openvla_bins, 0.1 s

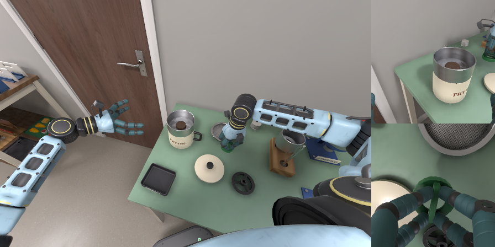R 189 90 640, 0 65 76, 97 -17 15, 2, tips 19 -6 130, 19 13 130, -19 6 130, -19 -12 130. L -202 -30 575, 81 -24 54, 56 63 -55, 112, tips 19 80 122, 19 -79 122, -19 -80 122, -19 80 122. Base. Head -19 49. Camera 636, 0 -65 -76

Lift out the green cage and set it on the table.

134 135 133 128 135 136 0 128 128 128 128 128 128 128 128 128 128 128 128 128 128 128 128 128 128 255 128 128 128 128 128 128 128 128 128 128 128 128 128 128 128 128 128
